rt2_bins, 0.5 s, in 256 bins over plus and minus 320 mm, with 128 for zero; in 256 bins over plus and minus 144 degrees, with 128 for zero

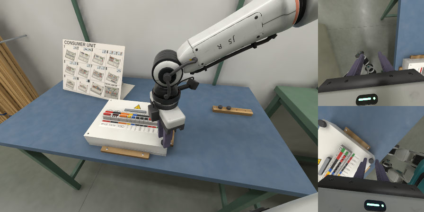R 385 -119 96, 0 0 -100, -100 -7 0, 32. L 360 353 163, 0 0 -100, 92 -38 0, 55. Base. Camera 150 -25 473, 71 -23 -67, -30 -95 0

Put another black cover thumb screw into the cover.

0 128 128 145 128 128 128 190 128 128 128 128 128 128 145 128 128 128
